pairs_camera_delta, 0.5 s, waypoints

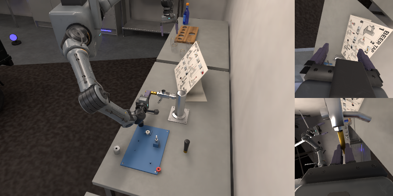R 6 -28 1275, 28 -63 73, 1 76 65, 13. L 161 -470 1470, 13 83 55, 99 -11 -6, 94. Base. Camera 942, -1 -76 -64

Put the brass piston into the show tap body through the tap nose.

R: position x=+13 y=+2 z=-3 rotation rx=-0.6 ry=-0.3 rz=+0.5 grip=-13 | L: position x=+0 y=+0 z=+0 | base forward=+0 left=-1 turn_left=+0.0
